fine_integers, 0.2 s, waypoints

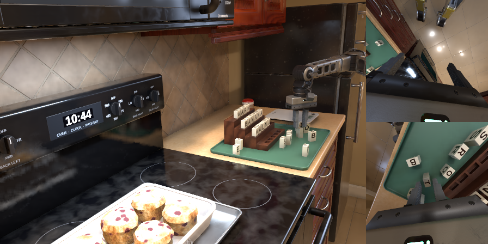R 261 -455 59, 0 0 -100, 100 0 0, 29. L 280 -12 276, 0 0 -100, 0 100 0, 110. Camera 1006 612 470, -22 -93 -29, -97 25 -6
26070,-45542,5911,-22200,-22217,3,2865,27967,-1161,27626,-26,31411,-26,11000

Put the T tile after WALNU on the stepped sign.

26071,-45542,4111,-22200,-22214,7,2865,27971,-1137,27625,-49,31411,-25,11000
